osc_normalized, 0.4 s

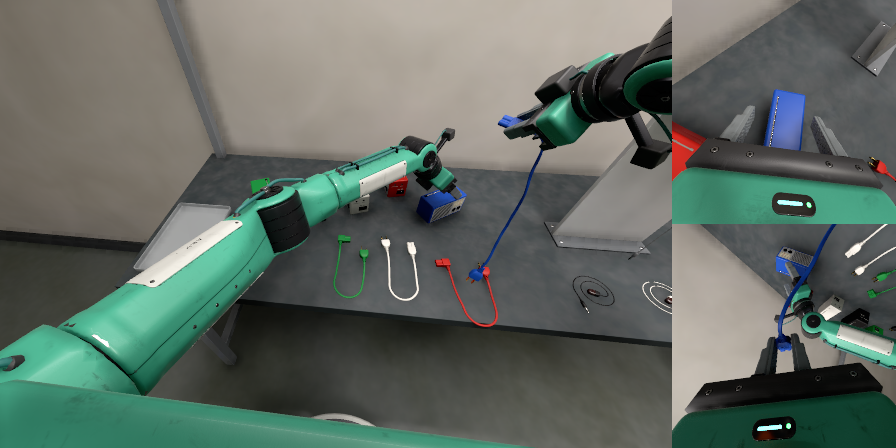R 589 -251 388, 71 16 -68, -61 62 -50, 21. L 781 -244 100, 37 -59 -72, -84 -54 2, 84. Camera 135 5 611, 67 7 -74, 11 -99 0

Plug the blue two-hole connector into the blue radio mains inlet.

[0.001, 0.004, 0.000, 0.000, 0.000, 0.000, 1.00, -0.001, -0.025, -0.006, -0.005, -0.018, -0.011, -0.52]
